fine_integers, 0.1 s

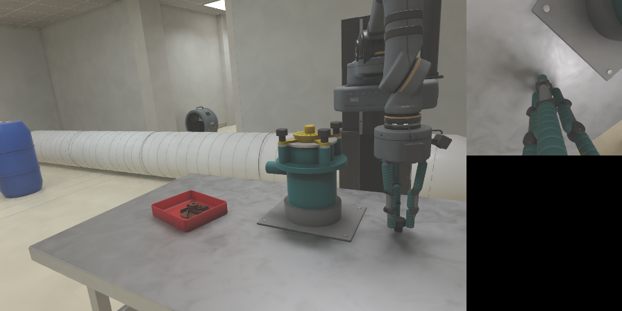R 520 141 787, -1 0 -100, -14 -99 0, 25. Camera 1204 192 1104, -81 -54 -23, -54 84 -9
52020,14062,78720,-31328,2167,113,2502

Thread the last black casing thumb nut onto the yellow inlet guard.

52019,14063,79720,-31376,1346,114,1620
